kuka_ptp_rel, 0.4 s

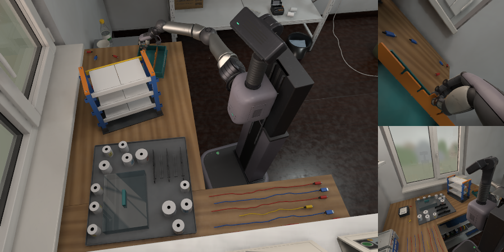R joints 127 92 47 55 -71 -40 -25, 424 -674 98, 14 -7 -99, 92 -35 15, 0, tips 12 34 103, 21 43 104, 5 43 105, -9 37 47. Torso joints 704. Base. Camera 523 646 1207, -15 -52 -84, -96 28 0

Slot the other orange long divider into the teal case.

PTP_REL {A1 -0.88, A2 -0.34, A3 -1.35, A4 -0.38, A5 2.41, A6 1.50, A7 -1.18}
